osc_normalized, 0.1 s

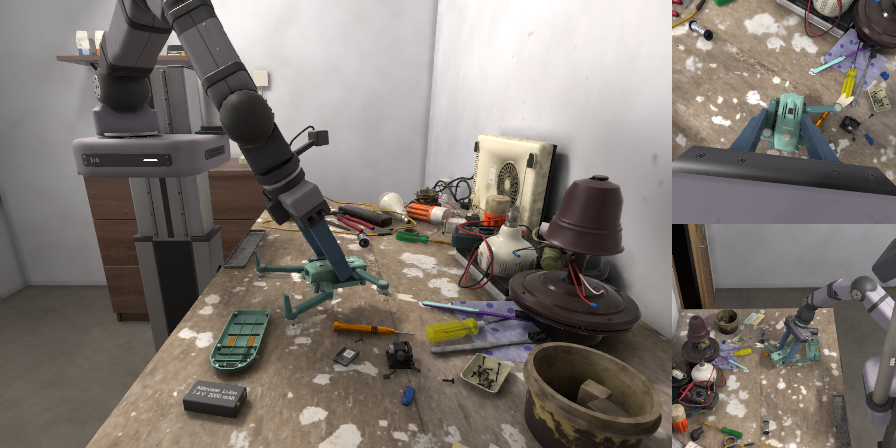R 331 469 848, -24 42 -88, 88 47 -1, 61. Camera 885 477 1095, -95 -1 -30, -1 100 0

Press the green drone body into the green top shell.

[0.025, -0.044, 0.004, 0.001, 0.002, 0.107, 0.19]
